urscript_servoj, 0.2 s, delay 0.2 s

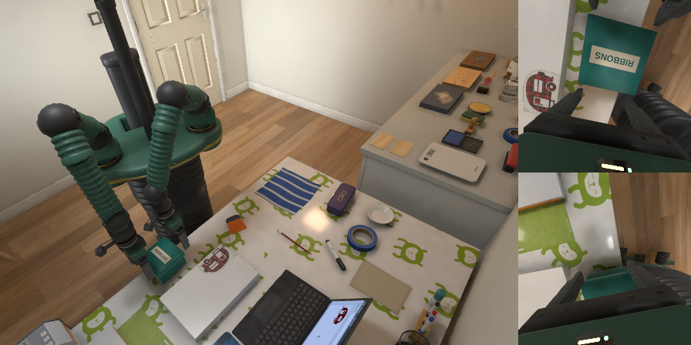R joints 9 44 6 121 -24 16 -91, 420 -230 85, 0 -3 -100, -94 -33 1, 94. L joints -27 52 20 106 -33 30 -1, 367 -79 85, -2 4 -100, -94 -33 1, 94. Torso joints 690. Base. Camera 1154 -112 1026, -66 34 -67, 51 86 -6
servoj([0.1657, 0.7726, 0.1126, 2.1095, -0.4246, 0.2757, -1.5830]) # right
rq_move(37) # right
servoj([-0.4674, 0.8989, 0.3408, 1.8513, -0.5819, 0.5305, -0.0250]) # left
rq_move(37) # left
set_torso([0.690])
set_base([0.000, 0.000, 0.0000])

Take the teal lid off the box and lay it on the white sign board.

servoj([0.1292, 0.8068, 0.0865, 2.1117, -0.4311, 0.2284, -1.5557]) # right
servoj([-0.4811, 0.9411, 0.3361, 1.8211, -0.6144, 0.5202, 0.0071]) # left
set_base([0.000, 0.000, 0.0001])
